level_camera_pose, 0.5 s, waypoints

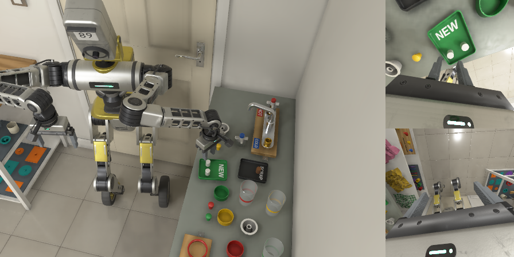R -458 932 743, 0 100 0, -100 0 3, 110. L 85 1108 836, 0 100 0, -74 0 -67, 34. Camera 1190, 1 75 66, 100 -2 0
R385733436500600500400500503110 L521777459500600500426500433034

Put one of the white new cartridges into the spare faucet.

L522789458
